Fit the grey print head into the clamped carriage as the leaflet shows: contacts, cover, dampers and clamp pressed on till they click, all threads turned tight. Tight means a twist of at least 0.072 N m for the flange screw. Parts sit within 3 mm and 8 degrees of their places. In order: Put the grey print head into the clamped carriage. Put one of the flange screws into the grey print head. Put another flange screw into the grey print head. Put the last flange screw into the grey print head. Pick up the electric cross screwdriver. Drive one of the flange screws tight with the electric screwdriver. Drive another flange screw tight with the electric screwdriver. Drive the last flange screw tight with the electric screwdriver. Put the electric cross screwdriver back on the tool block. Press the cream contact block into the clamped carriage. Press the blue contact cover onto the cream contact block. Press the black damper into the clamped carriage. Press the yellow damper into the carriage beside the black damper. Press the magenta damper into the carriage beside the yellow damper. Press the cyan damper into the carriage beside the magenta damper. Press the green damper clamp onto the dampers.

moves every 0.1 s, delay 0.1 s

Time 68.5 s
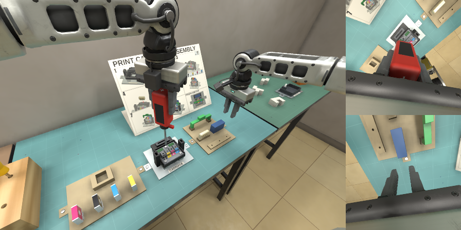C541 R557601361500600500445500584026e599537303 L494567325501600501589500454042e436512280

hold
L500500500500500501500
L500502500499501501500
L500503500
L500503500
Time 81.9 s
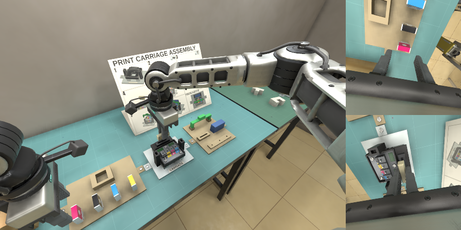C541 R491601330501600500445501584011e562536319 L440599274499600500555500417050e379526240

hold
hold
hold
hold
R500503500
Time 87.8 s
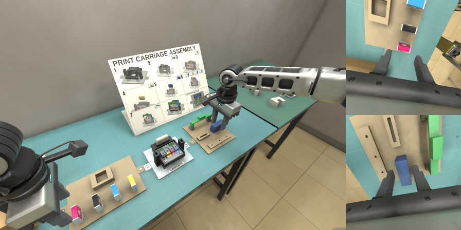C541 R546611354500600500445500584040e597541305 L440599274500600500555500417050e379526240

hold
R500500500500500500460
hold
hold
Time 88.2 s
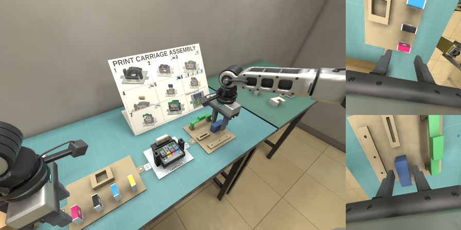C541 R546612354500600500446500584038e597541305 L440599274500600500555500417050e379526240

hold
hold
hold
R495486498
R488473495
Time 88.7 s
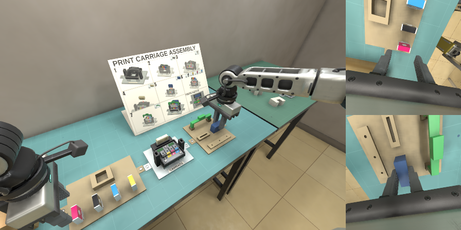C541 R546611354501600500446501584022e597541305 L440599274500600500555500417050e379526240

R477469490
R466472486
R459476483
R456481481e478490513
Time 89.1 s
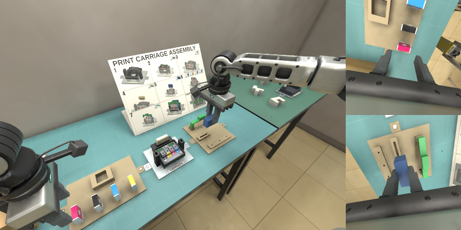C541 R534598349500600500446500584022e594537307 L440599274499600500555500417050e379526240

R455486481e476490513
R455489481
R454491480
R453494480
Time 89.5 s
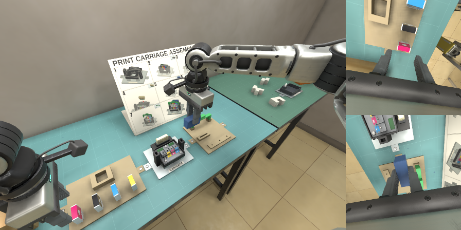C541 R515592340501600500446500584022e583533313 L440598274499600500555500417050e379526240

R453497480
R456502481
R466508485
R477512490
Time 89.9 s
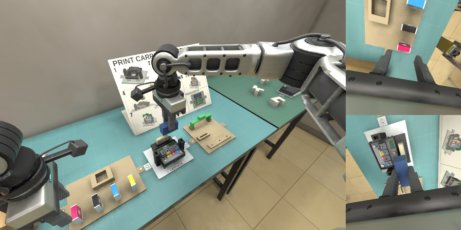C541 R494592331501600500446501584022e564533318 L440599274499600500555500417050e380526240

R489509495
hold
hold
hold
R500505500500499500500
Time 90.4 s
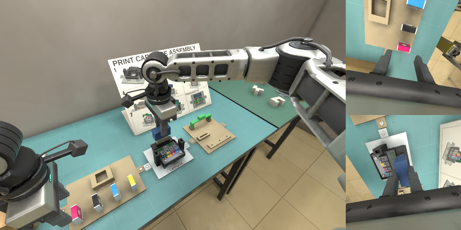C541 R491595330500600500446500584022e562534319 L440598274499600500555500417050e379526240

R500509500
R500512501500499499500
R500513500e499502500
R500515500
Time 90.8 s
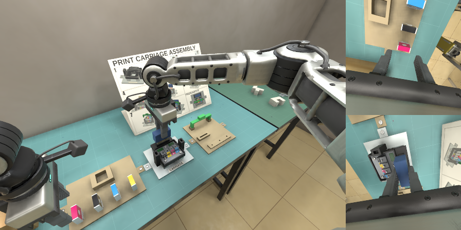C541 R491598330501600500445501583022e561536319 L440598274500600500555500417050e379526240

R500515500
R500514500
R501512500
R500511500
